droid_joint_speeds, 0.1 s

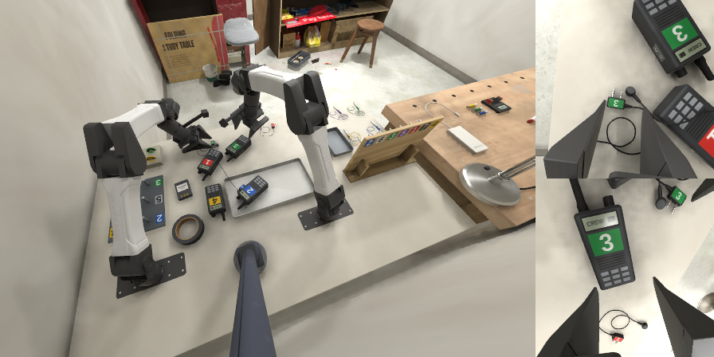R joints 18 37 68 64 87 75, 488 -110 866, 16 10 -98, 82 54 19, 75. L joints 17 52 61 59 63 101, 518 38 830, -1 -48 -88, -99 13 -6, 51. Camera -95 -22 1430, 49 -17 -85, -33 -94 0

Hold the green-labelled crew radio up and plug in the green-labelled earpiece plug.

[0.05, 0.05, -0.07, 0.10, 0.04, 0.01, 0.00, 0.01, -0.10, 0.32, -0.37, 0.01, 0.00, 0.33]
